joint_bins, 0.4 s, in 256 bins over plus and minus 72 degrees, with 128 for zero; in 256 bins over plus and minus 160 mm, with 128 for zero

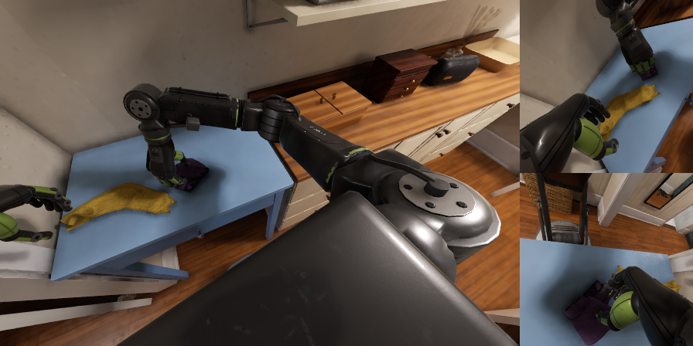R joints 72 10 -70 79 85 -97 -69, 456 8 191, 25 -24 -94, -67 66 -35, 29, tips 15 25 124, 21 69 126, 4 69 125, -13 69 122, -27 71 109. L joints 33 65 -13 128 77 -84 12, 402 267 285, 0 1 -100, -84 54 0, 41, tips 15 -19 124, 21 -75 125, 4 -74 125, -13 -75 122, -28 -77 109. Torso joints 411. Base. Camera 81 -35 640, 46 -29 -84, -53 -85 0

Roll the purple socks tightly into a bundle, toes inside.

130 130 137 85 163 120 91 75 128 128 128 128 128 128 128 128 128 128 128 128 128 128 128 127 128 128 128 128 128 128 108 128 128 128 128 128 128 128 128 128 128 128 128 128 128 128 129 128 128 128
